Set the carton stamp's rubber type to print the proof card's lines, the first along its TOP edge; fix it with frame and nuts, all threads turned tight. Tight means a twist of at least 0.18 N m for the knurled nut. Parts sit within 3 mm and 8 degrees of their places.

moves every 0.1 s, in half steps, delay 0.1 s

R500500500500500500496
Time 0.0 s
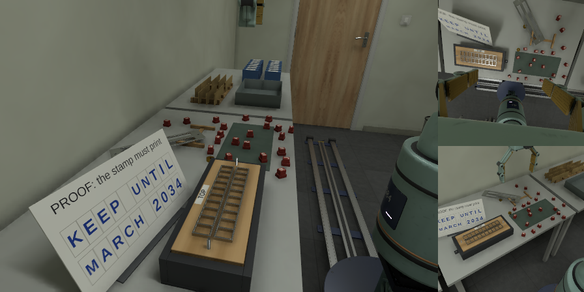C526 R519506421500600500522500598176e628377412

R498504506500496500500
R493514517500488500484
R483530538500474500500
R472546560500460500483
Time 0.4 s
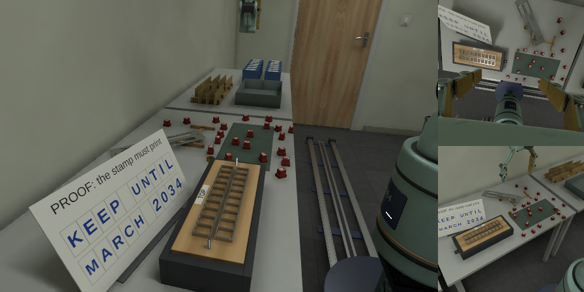C526 R518508423500600500515500599160e627377413

R465560579500448500500
R461570590502440501500
R461572594503436503484
R459572594503436503500
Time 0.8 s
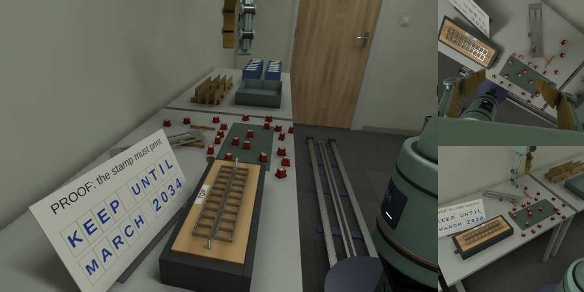C526 R510522440501600499474502597141e613381419

R461572594503438503479
R460572592506440502500
R465564585505444504486
R470556572505450504500
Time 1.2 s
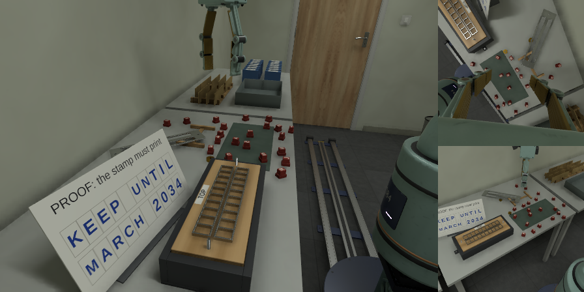C526 R502537460502600498433503574112e597388430

R476542557505462504494
R482530540505474504500
R490518526505484504500
R494510515506490502500
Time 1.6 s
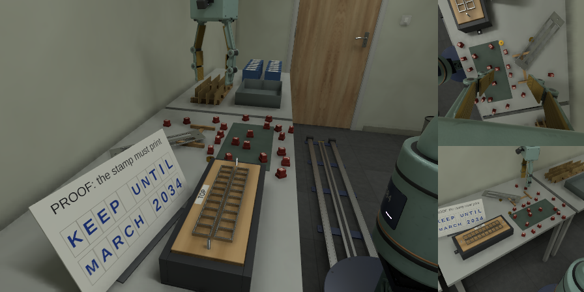C526 R497546471501600498416502554100e587393437

R497506507
hold
hold
hold
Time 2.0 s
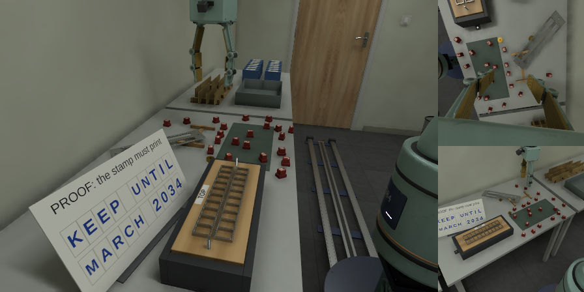C526 R496547473500600500414500551100e586394438

hold
R493508508500492500495
R485518522500480500482
R472538545500464500500
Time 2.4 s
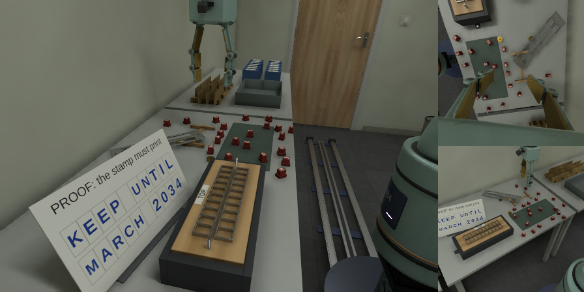C526 R495548474500600501412500547100e585394438

R460552564499450502466
R449566577500438500500
R446570584500432500473
R442574587501430503500
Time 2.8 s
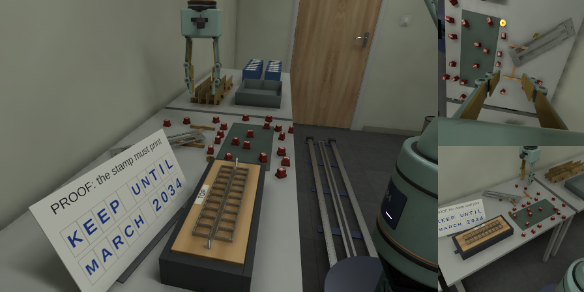C526 R486559488501600499400501509063e574403448

R444574588502430505478
R446570584502432505500
R450566579502436505488
R458558565503448503500
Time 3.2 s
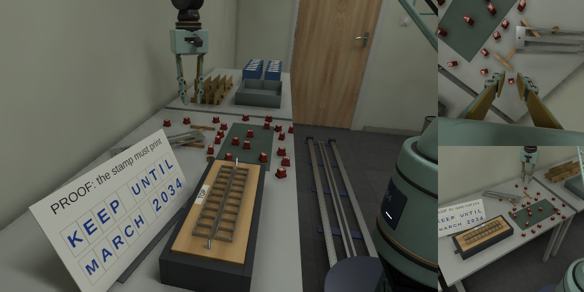C526 R474575507502600498409501458032e559419462

R468550548505462504500
R481540527504478506500
R494530510
R499518502
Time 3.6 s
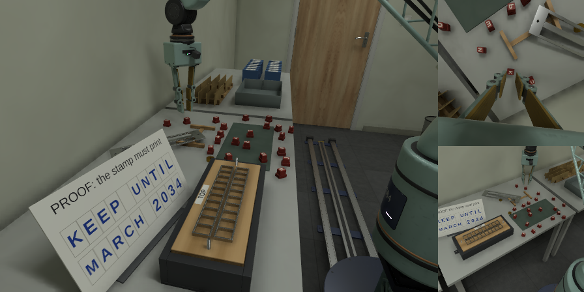C526 R468585516501600498422500437028e551431470

R500510500
R501504498502500501500
hold
R500500500
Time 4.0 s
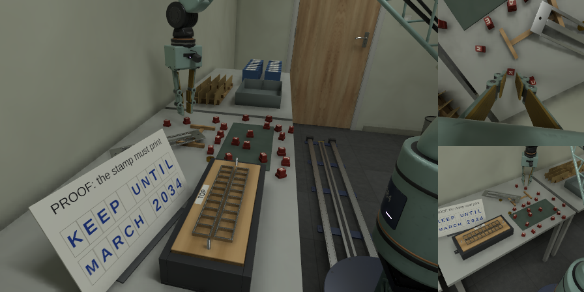C526 R468587515500600499422500437028e551431470

hold
R500502500
R503512499500498500500
R506526496500496500500
R506532496
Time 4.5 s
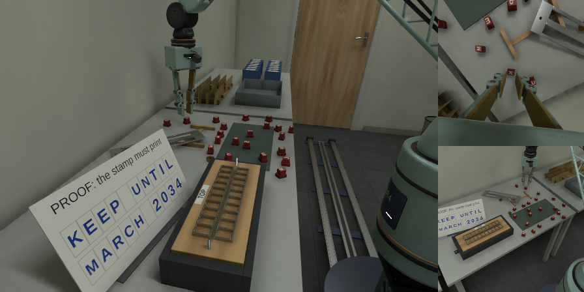C526 R469588515500600500423500436028e550432470

R503528497
R500518500
hold
hold
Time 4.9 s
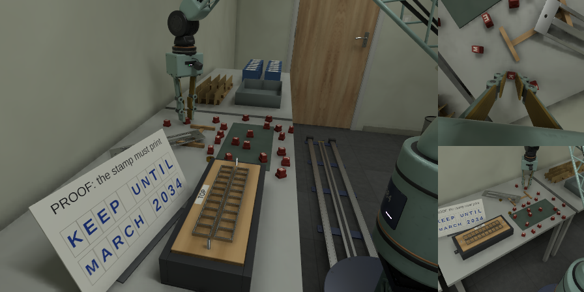C526 R469594515500600500424500436028e549434471

R500498500502500501484
hold
hold
hold
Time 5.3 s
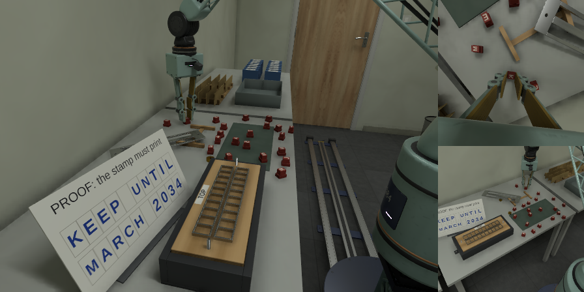C526 R469594515500600500424500436019e549434471

hold
hold
R500486500500500500490
R502470494500506500500
R510462468500530500500
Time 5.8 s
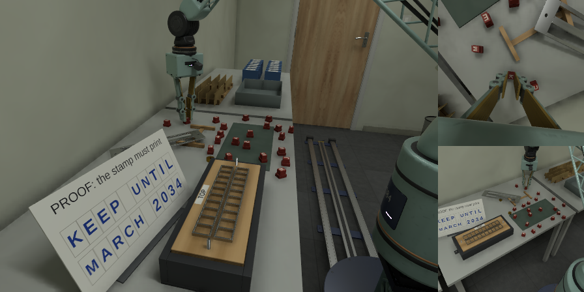C526 R469593515500600500424500436018e549433471

R520468439498556499500
R523476425500570500500
R523484423499572497500
R522488423497572497500
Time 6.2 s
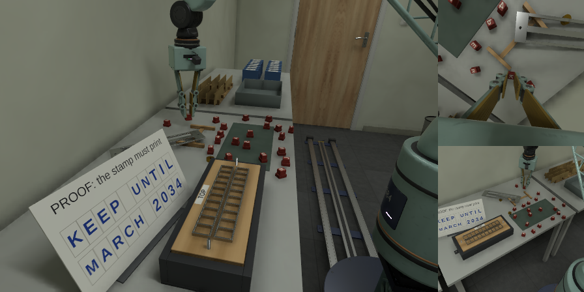C526 R473586504499600501406499467018e554424463

R523488425497570497500
R522488427496570499500
R522490427496570499500
R522488427496570499500
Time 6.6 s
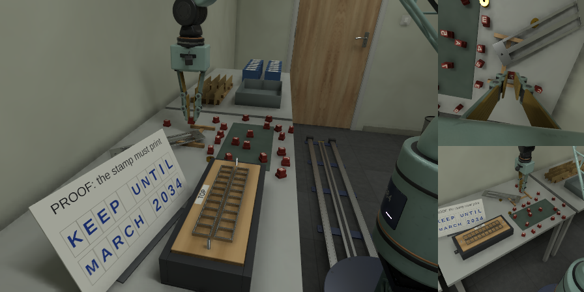C526 R478584488499600501402499521018e557417453

R523488425498570499500
R523488425499570497500
R520490426496570499500
R522488427496570499500
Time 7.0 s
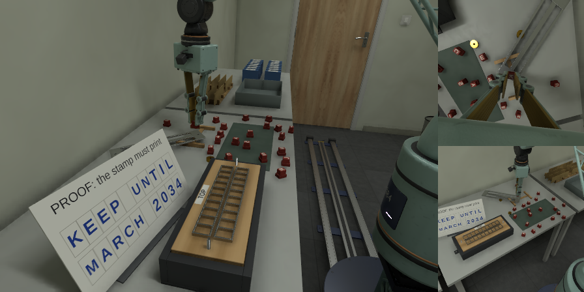C526 R483581471499600502427498568018e561411444

R523488425496570499500
R523488425496570499500
R522490427496570499500
R522490427496570499500
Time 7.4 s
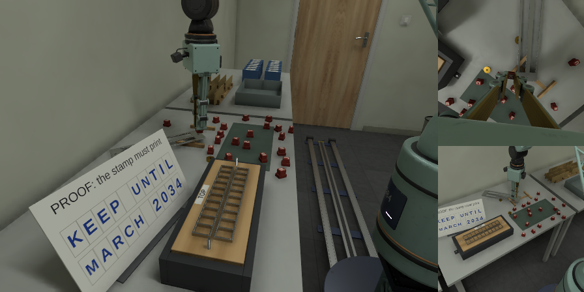C526 R488579455499600501472499596018e565406434

R522488427497570497500
R519488428497568497500
R519490428498568499500
R521490429498568499500
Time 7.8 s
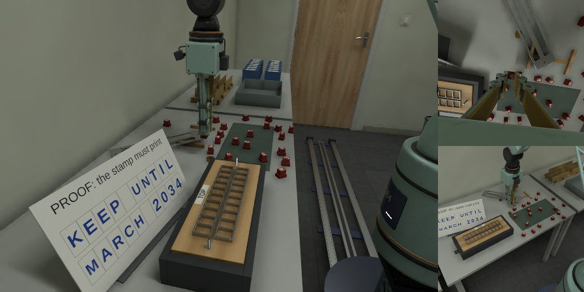C526 R492576439500600501525499597018e568402425

R521488429496568499500
R521488429496568499500
R521488429496568499500
R521490429498566499500
